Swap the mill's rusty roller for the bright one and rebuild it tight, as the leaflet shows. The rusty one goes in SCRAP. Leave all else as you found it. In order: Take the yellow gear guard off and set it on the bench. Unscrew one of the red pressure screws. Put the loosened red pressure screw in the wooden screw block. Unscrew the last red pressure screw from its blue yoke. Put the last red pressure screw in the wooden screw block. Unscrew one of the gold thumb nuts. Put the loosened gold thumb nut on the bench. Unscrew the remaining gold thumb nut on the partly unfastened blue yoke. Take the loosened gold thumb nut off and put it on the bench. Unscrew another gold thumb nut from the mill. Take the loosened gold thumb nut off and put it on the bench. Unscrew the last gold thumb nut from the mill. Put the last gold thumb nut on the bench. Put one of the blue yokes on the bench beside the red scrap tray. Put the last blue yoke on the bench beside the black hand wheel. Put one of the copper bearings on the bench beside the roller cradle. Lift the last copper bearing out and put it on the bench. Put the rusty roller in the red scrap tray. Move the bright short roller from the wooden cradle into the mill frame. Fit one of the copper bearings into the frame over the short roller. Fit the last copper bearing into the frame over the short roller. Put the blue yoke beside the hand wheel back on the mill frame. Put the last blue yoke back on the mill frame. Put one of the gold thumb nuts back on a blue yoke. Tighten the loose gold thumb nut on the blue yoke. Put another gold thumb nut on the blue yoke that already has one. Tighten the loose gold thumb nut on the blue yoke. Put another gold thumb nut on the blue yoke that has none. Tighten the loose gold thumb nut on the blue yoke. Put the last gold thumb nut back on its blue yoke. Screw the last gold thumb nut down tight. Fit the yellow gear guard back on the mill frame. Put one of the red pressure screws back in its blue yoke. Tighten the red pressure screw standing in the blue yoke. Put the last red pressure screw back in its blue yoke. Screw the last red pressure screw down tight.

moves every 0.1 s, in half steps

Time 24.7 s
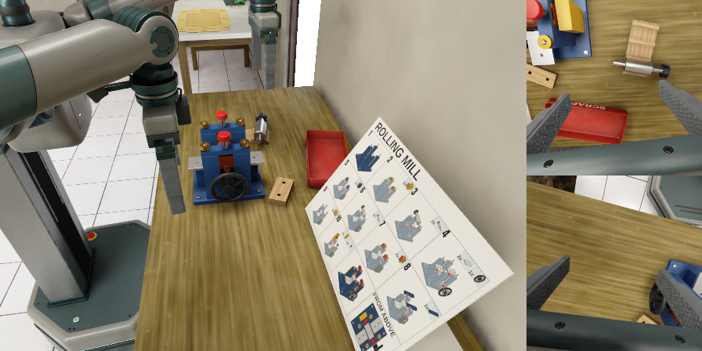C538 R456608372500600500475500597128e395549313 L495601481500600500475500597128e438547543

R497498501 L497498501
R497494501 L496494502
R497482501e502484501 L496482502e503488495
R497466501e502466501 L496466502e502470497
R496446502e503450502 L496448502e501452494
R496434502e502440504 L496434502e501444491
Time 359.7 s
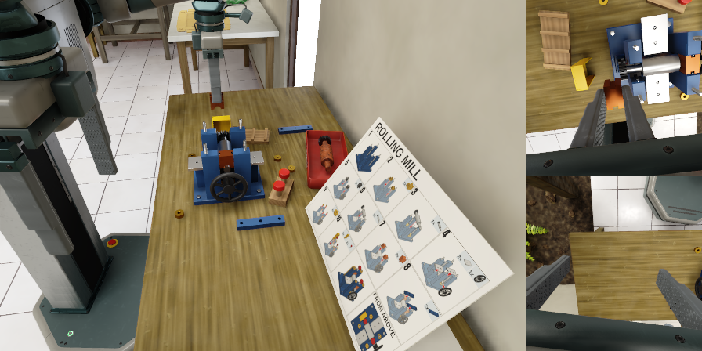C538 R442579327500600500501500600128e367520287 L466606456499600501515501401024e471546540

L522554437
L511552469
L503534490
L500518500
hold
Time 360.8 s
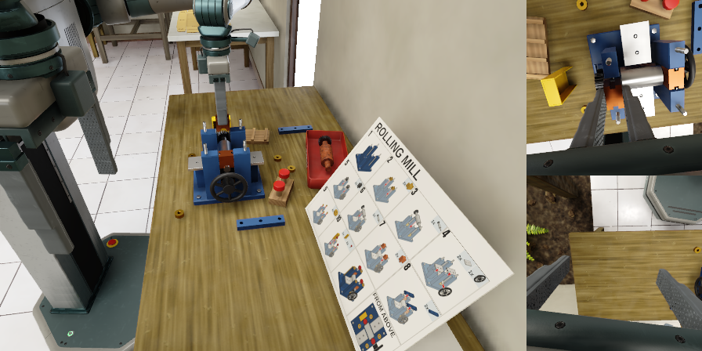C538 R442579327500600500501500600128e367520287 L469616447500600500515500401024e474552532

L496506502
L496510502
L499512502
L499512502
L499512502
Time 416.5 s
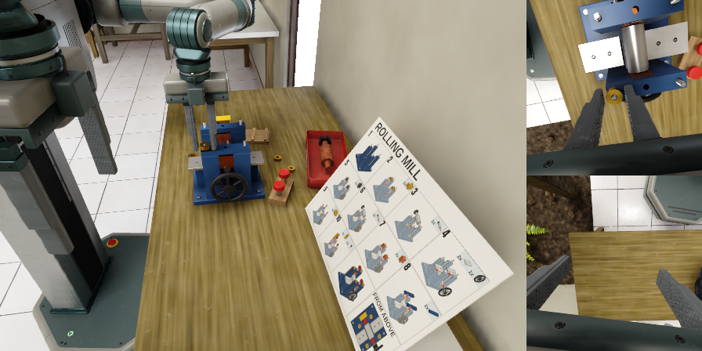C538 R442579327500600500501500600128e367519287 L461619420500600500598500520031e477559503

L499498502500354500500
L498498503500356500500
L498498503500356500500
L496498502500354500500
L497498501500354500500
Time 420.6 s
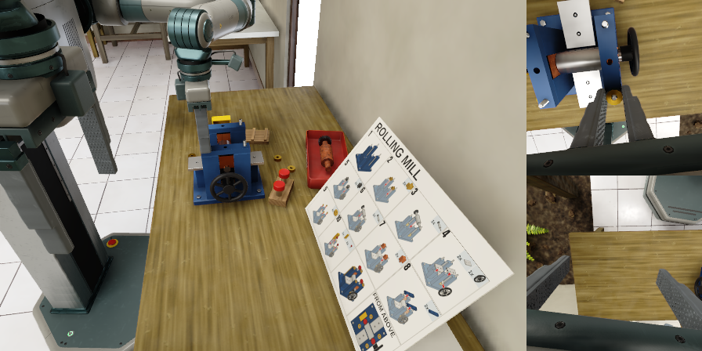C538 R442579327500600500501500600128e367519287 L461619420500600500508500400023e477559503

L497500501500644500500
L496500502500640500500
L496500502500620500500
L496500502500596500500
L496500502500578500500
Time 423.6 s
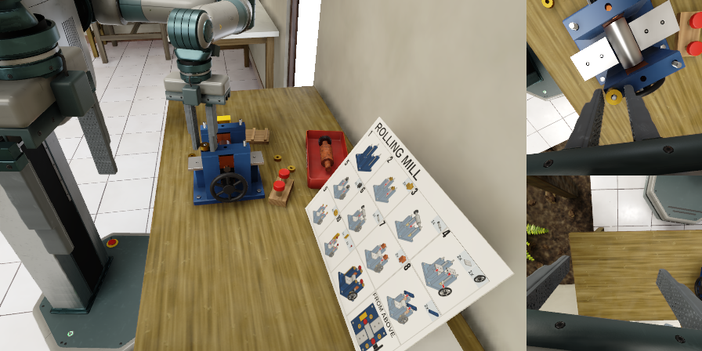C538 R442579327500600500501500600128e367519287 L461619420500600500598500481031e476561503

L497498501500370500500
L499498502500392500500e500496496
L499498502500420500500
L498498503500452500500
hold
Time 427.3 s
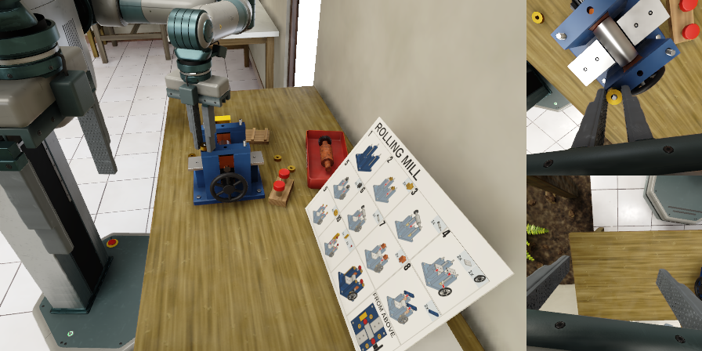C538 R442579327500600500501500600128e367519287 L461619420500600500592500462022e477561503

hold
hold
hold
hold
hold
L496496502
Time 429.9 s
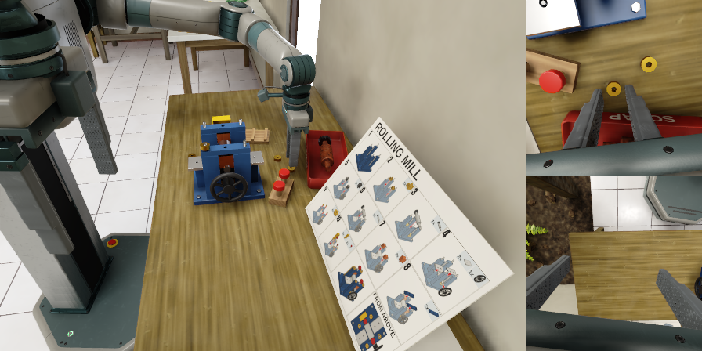C538 R442579327500600500501500600128e367520287 L516652452499600500487500599033e474574525

L499504502
L499498502500500500500
hold
hold
hold
L497512501
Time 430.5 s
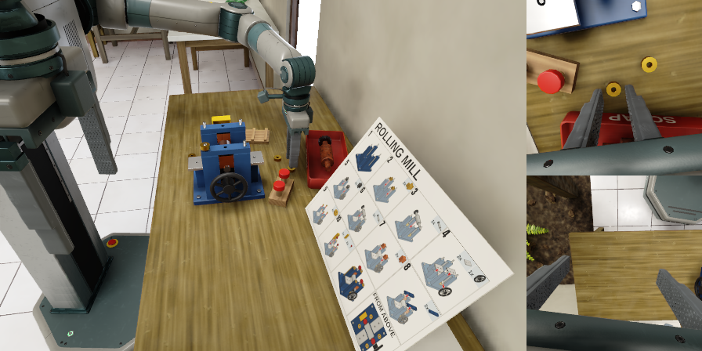C538 R442579327500600500501500600128e367519287 L516653452499600500487500599033e474575525

L497528501e499512490
L497540501
L497540501
L497530501
hold
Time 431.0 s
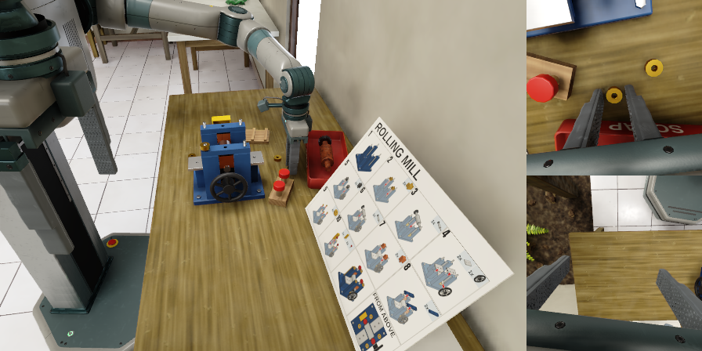C538 R442579327500600500501500600128e367519287 L516659452499600500487500599033e473578524

hold
hold
L499498502500498500479
hold
hold
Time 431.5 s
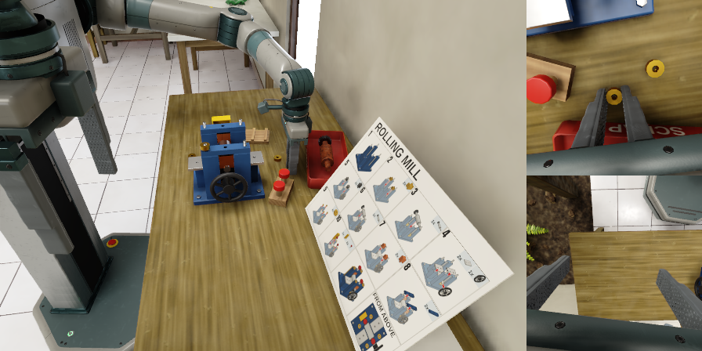C538 R442579327500600500501500600128e367519287 L516660452499600500486500599022e473578524

hold
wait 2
L495478501
L492456498501496498500
L484424488501488498500
L473400478500476500500e508448498
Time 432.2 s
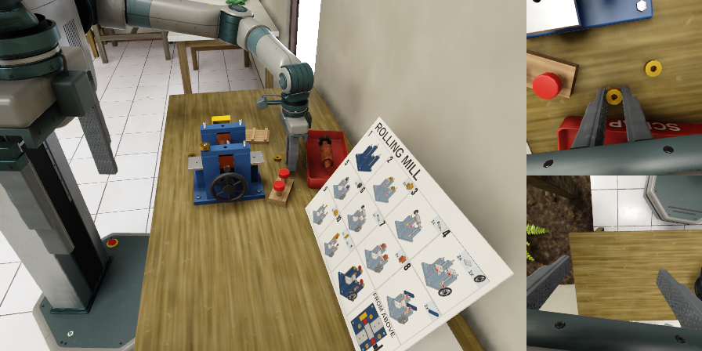C538 R442579327500600500501500600128e367519287 L516656452500600500485499599022e474576525

L459384467500462500500e510440490
L448376458499452502500e510434487
L438376451499446502500
L434380446499440502500
L430384441500436500500
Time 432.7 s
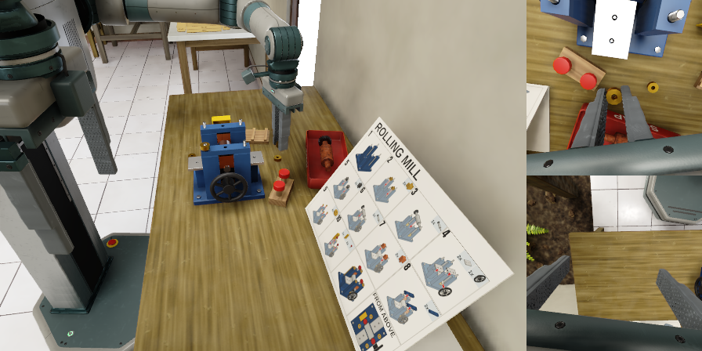C538 R442579327500600500501500600128e367519287 L507633444500600500457500590022e475563522

L427388438500432500500
L420394434500428500500
L417406432499424502500
L420438434499426502500e503462439
L430474441499434502500e501480445
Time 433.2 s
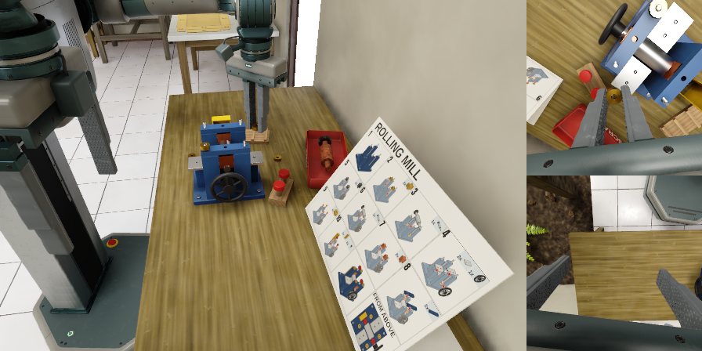C538 R442579327500600500501500600128e367519287 L492612430500600500419500559022e477552512

L453508461500456500500e500496463
L474528481500476500500e500512479
L490526497e500516496
hold
hold
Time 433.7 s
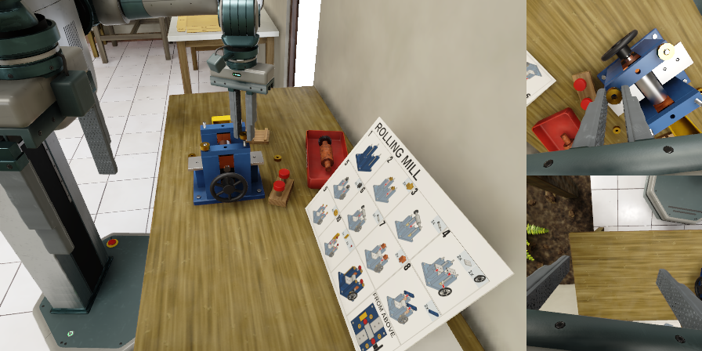C538 R442579327500600500501500600128e367519287 L485614424500600500407500537022e477553508

hold
L497498501
hold
hold
L499500502
L499504502
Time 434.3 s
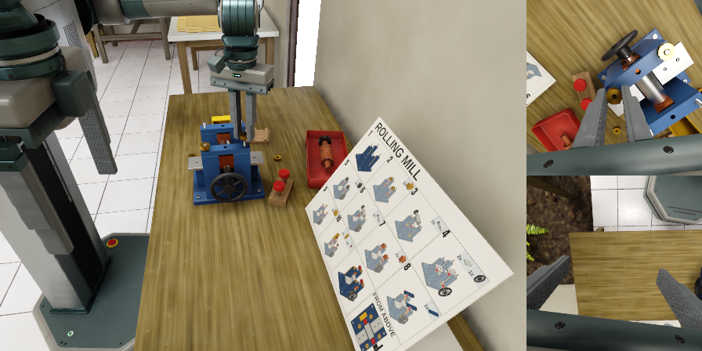C538 R442579327500600500501500600128e367519287 L485614424500600500407500537022e477553508

L497508501
L497512501
L497512501
L498512503
L498512503
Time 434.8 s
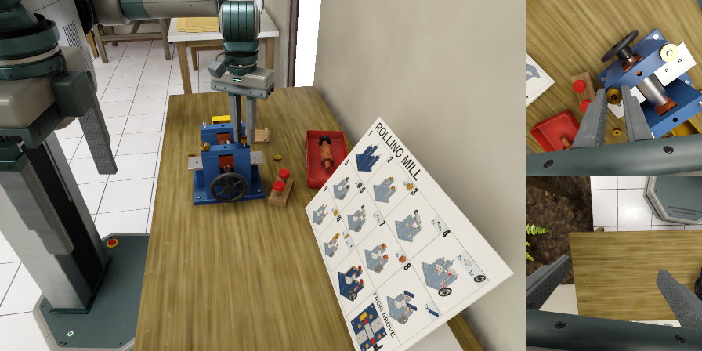C538 R442579327500600500501500600128e367519287 L485616423500600500407500537022e477554508

L498510503
hold
hold
L497500501500506500505
L497500501500544500500
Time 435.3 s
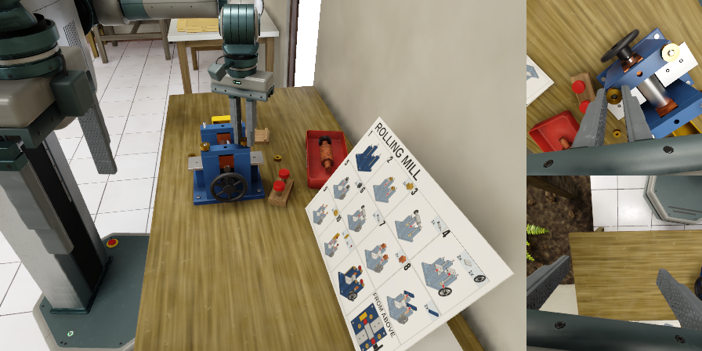C538 R442579327500600500501500600128e367519287 L485618424500600500407500537022e477555508

L497500501500588500500
L497500501500622500500
L497500501500638500500
L497500501500642500500e500504496
L497500501500644500500
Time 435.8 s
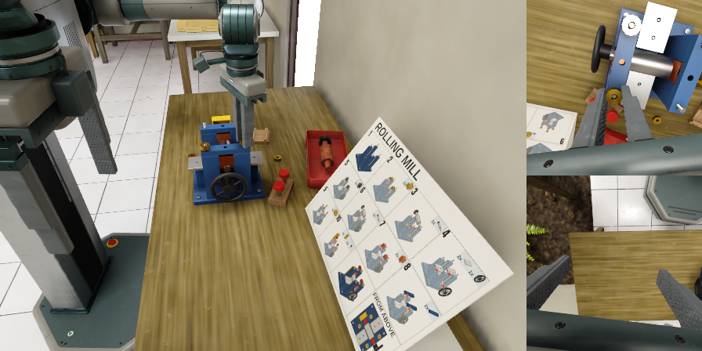C538 R442579327500600500501500600128e367519287 L485618424500600500459500591022e477556508

L497500501500644500500
L497500501500644500500
L497500501500642500500e499500497
L497500501500642500500
L497500501500642500500
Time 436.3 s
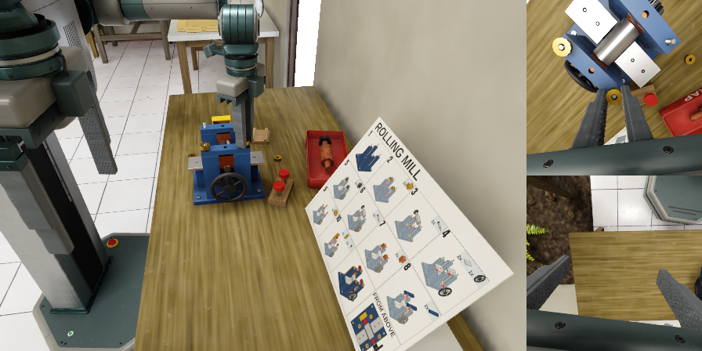C538 R442579327500600500501500600128e367520287 L485618424500600500547500588022e477556508

L497500501500644500500
L497500501500644500500e500504496
L497500501500644500500
L497500501500642500500
L499500502500642500500
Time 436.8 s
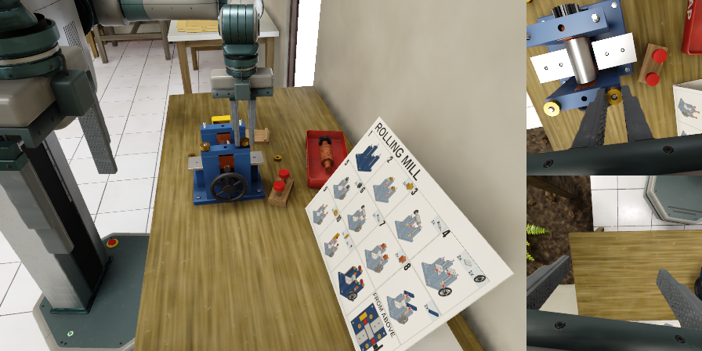C538 R442579327500600500501500600128e367519287 L485618424500600500600500498022e477557508

L499500502500642500500e500500496
L499500502500642500500
L499500502500642500500
L499500502500642500500
L499500502500644500500
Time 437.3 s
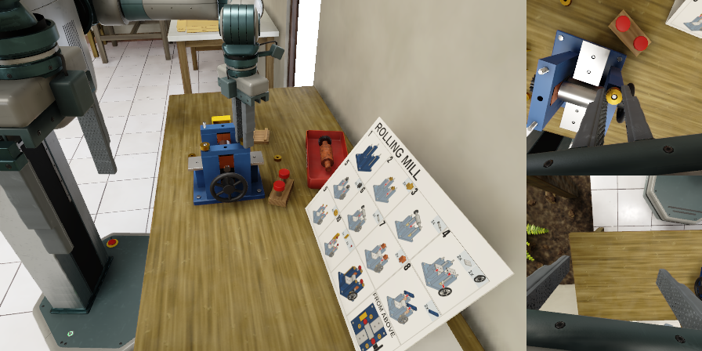C538 R441579327500600500501500600128e367519287 L485618424500600500552500414022e477557508

L497500501500644500500e501500498
L497500501500644500500
L497500501500642500500
L497500501500642500500
L497500501500642500500
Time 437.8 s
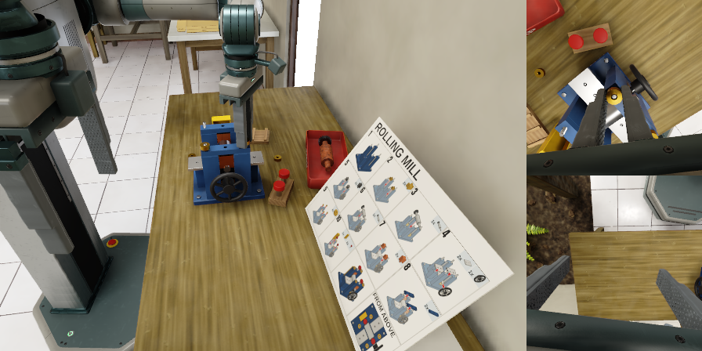C538 R442579327500600500501500600128e367519287 L485618424500600500455500411022e477557508

L497500501500642500500e501502498
L497500501500636500500
L497500501500598500500
L497500501500556500500
hold
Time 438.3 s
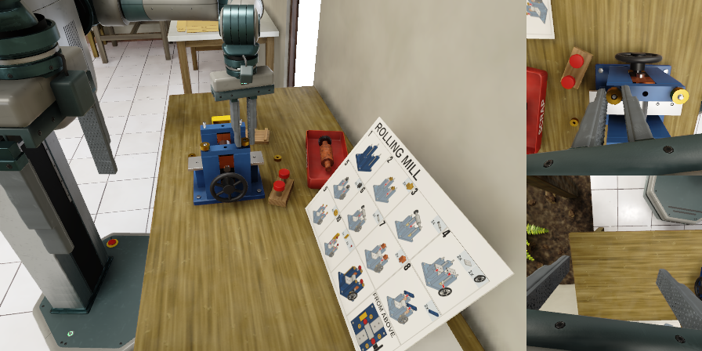C538 R442579327500600500501500600128e367519287 L485618424500600500404500471022e477557508

hold
hold
hold
L499498502
hold
hold
hold
L499498502500500500500
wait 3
L497498501500456500510
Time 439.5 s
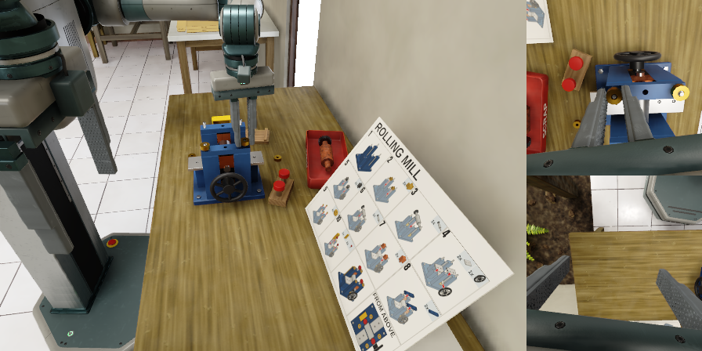C538 R442579327500600500501500600128e367519287 L485618424500600500403500474022e477557508

L497498501500412500509
L497498501500374500500
L499498502500360500500
L498498503500356500500e501498498
L498498503500354500500
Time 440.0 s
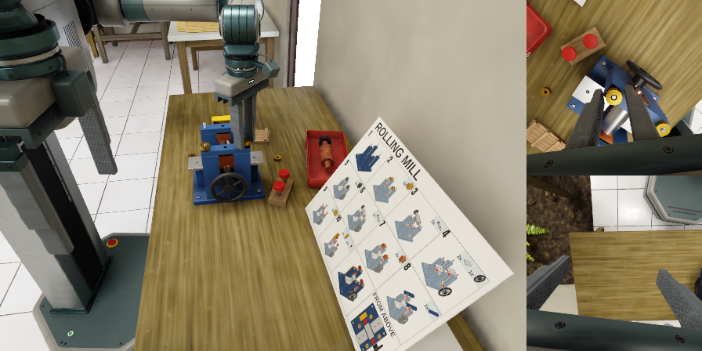C538 R442579327500600500501500600128e367519287 L485618423500600500441500419031e477558508

L498498503500354500500
L497498501501354498500
L497498501501354498500
L497498501501354498500e500498496
L498498503500354500500
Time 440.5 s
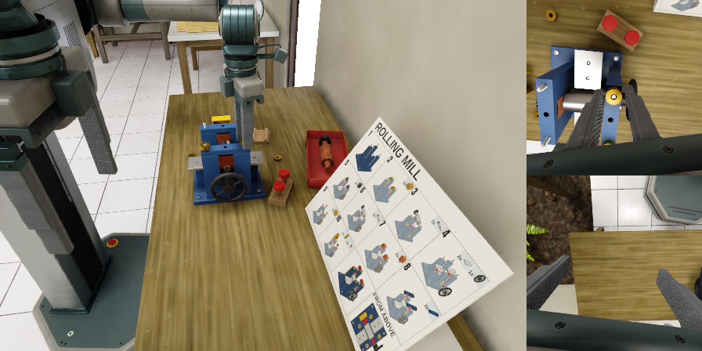C538 R442579327500600500501500600128e367519287 L485618423500600500548500412031e477558508

L498498503500356500500
L498498503500356500500
L497498501500354500500e500500496
L497498501500354500500
L497498501500354500500
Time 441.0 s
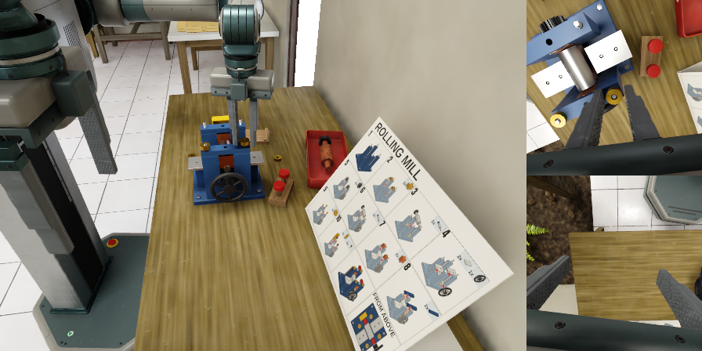C538 R442579327500600500501500600128e367519287 L485618424500600500599500485031e477558508

L498498503500354500500
L498498503500354500500e500502496
L498498503500354500500
L499498502500354500500
L497498501500354500500e500500496
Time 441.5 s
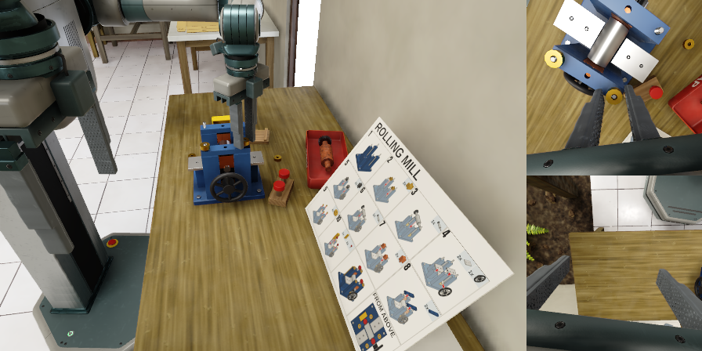C538 R442579327500600500501500600128e367519287 L485618424500600500555500583031e477558508

L497500501500354500500
L497498501500356500500
L498498503500356500500
L498498503500354500500e500500500
L498498503500358500500
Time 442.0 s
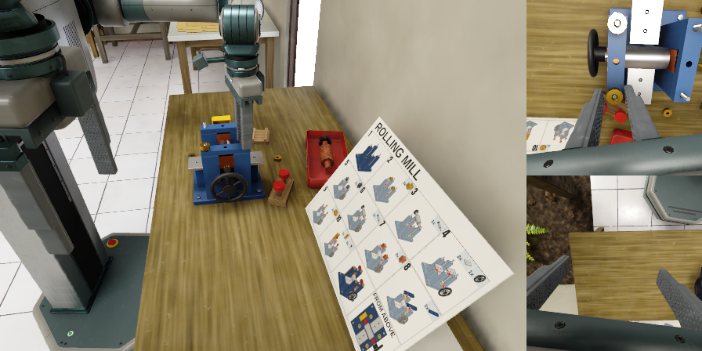C538 R442579327500600500501500600128e367519287 L485618423500600500467500594031e477559508

L497498501500380500500
L497498501500412500500
L497498501500448500500
hold
hold
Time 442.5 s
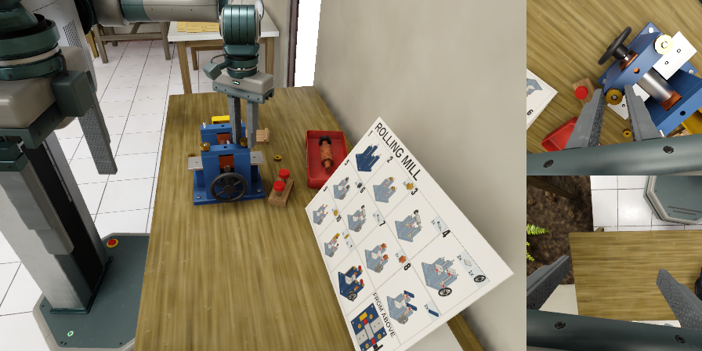C538 R442579327500600500501500600128e367519287 L485618423499600500414499550031e477558508

L498498503500498500487
hold
hold
hold
L499498502500504500494
L499498502498542499500
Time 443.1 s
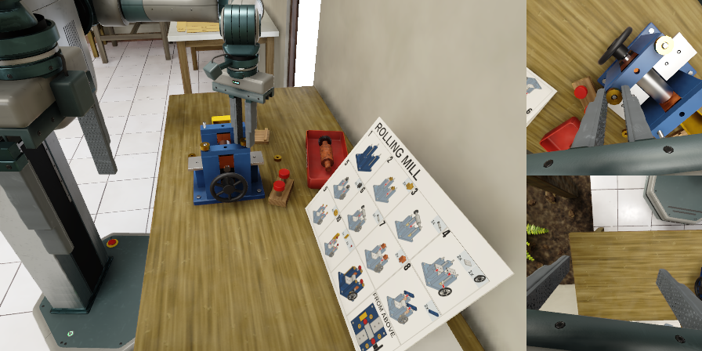C538 R442579327500600500501500600128e367519287 L485618423499600500413499550022e477559508

L499498502498588499500e501494498
L499498502498624499500
L499500502501640498500
L499498502500646500500
L499498502498648499500
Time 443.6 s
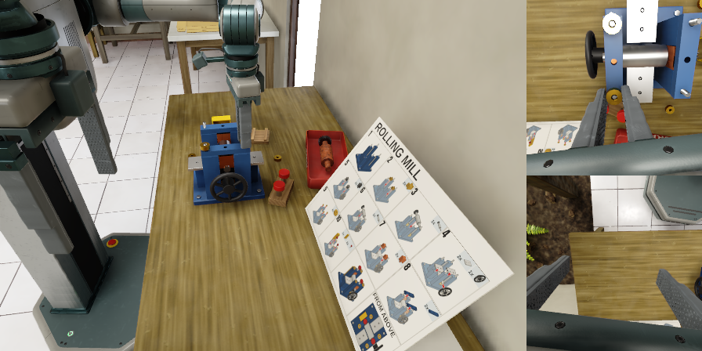C538 R442579327500600500501500600128e367519287 L485618424500600500473499596022e477558508

L499498502498648499500
L499498502498648499500e500500500
L499498502500648500500
L499500502500648500500
L499500502500648500500
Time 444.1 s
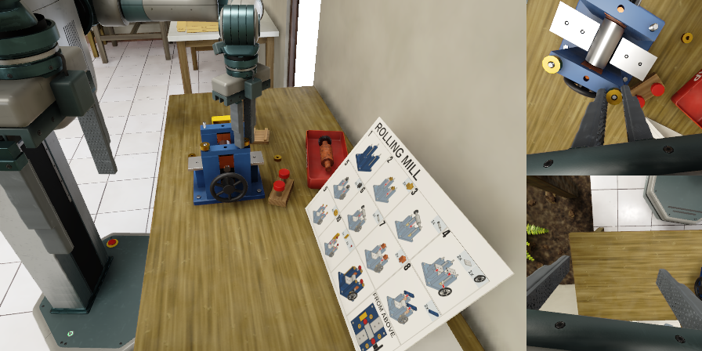C538 R442579327500600500501500600128e367519287 L485618424500600501570500572022e477558508

L499500502498648499500e501496498
L499498502500648500500
L497498501500648500500
L497498501500648500500
L497498501500648500500
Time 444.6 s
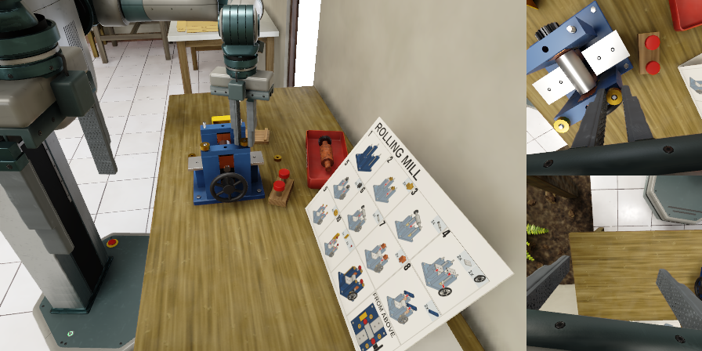C538 R442579327500600500501500600128e367519287 L485618424500600500594500466022e477558508

L497498501500648500500
L497498501500648500500e500500496
L497500501500648500500
L497500501500650500500
L497500501500650500500
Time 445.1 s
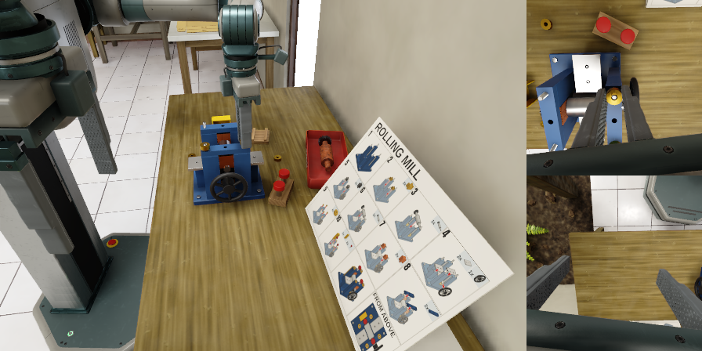C538 R442579327500600500501500600128e367519287 L485618424501600500517500402022e477558508

L497500501500648500500
L497498501500648500500e500498496
L497498501500648500500
L496498502500648500500
L496498502500642500500
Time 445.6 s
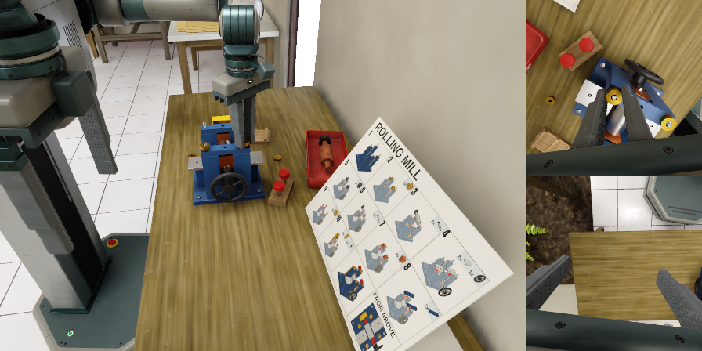C538 R442579327500600500501500600128e367519287 L485618423500600500424500435022e477558508

L496498502500606500500
L496498502500562500500
hold
hold
hold
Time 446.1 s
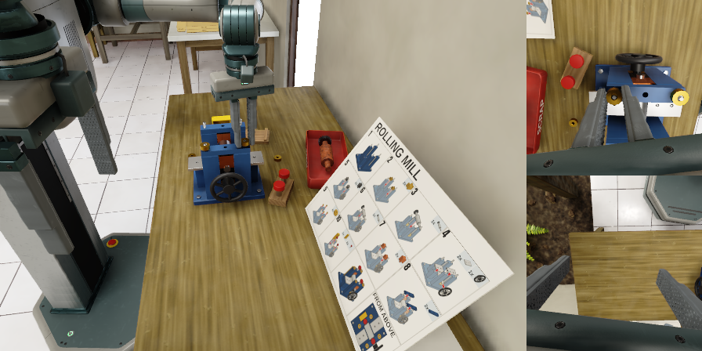C538 R442579327500600500501500600128e367519287 L485618423500600500405500468022e477558508

hold
L498498503500454500510e502492497
L498498503500408500509
L499498502500370500500
L499498502500358500500
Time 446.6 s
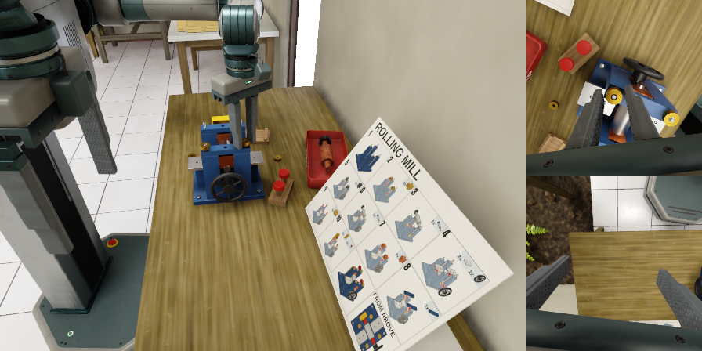C538 R442579327500600500501500600128e367519287 L485618424500600500425500434031e477558508

L499498502500356500500
L499498502500354500500
L496498502500354500500e502496497
L496498502500354500500
L496498502500354500500
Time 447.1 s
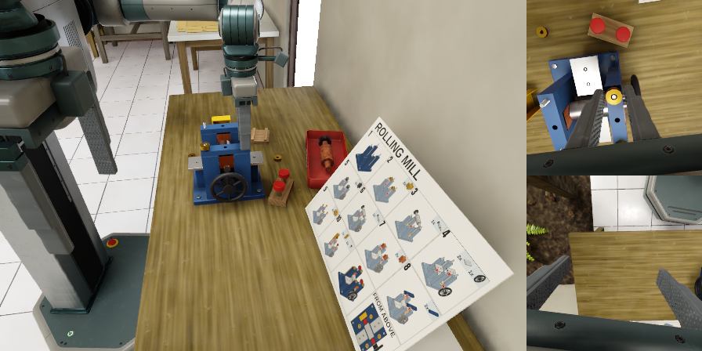C538 R442579327500600500501500600128e367519287 L485618423500600500527500404031e477558508

L499498502500354500500
L499498502500354500500
L499498502500354500500
L497498501500354500500e500500496
L496498502500354500500
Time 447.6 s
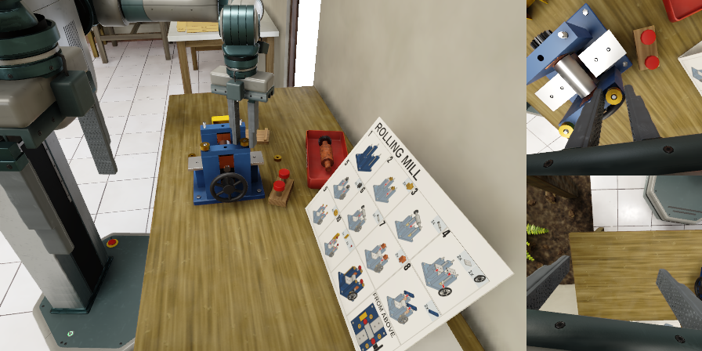C538 R442579327500600500501500600128e367519287 L485618423500600500596500474031e477558508

L496498502500354500500
L498498503500354500500
L499498502500356500500e500500496
L499498502500356500500
L499498502500354500500
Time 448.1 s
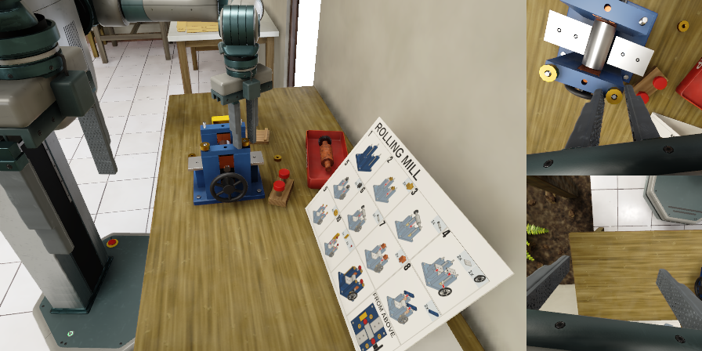C538 R442579327500600500501500600128e367519287 L485618424500600500579500561031e477558508

L497498501500354500500
L496498502500354500500e500498496
L496498502500354500500
L498498503500354500500
L499500502500354500500
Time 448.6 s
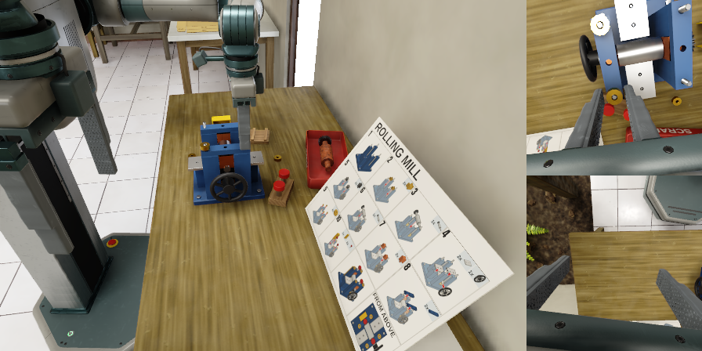C538 R442579327500600500501500600128e367519287 L485618424500600501478499598031e477558508

L499500502498354499500
L499498502498360499500e500502500
L498498503498384499500
L496498502500414500500
L496498502500450500500
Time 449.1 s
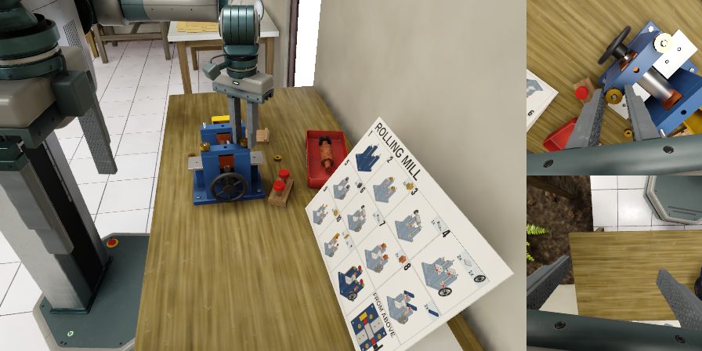C538 R442579327500600500501500600128e367519287 L485618424500600500413500549031e477559508

L497498501
hold
L499498502500500500487
hold
hold
